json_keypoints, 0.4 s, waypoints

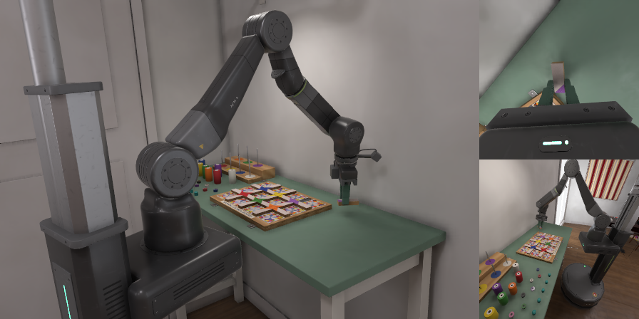R 591 -187 53, 13 10 -99, -78 -61 -17, 21. Base. Camera -456 -707 478, 72 66 -24, 66 -75 -6
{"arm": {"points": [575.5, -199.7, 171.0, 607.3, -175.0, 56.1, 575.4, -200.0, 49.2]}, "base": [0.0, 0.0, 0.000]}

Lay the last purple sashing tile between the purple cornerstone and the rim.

{"arm": {"points": [576.5, -87.0, 172.4, 587.3, -63.8, 54.7, 579.0, -81.7, 52.1]}, "base": [0.2, 0.1, 0.000]}
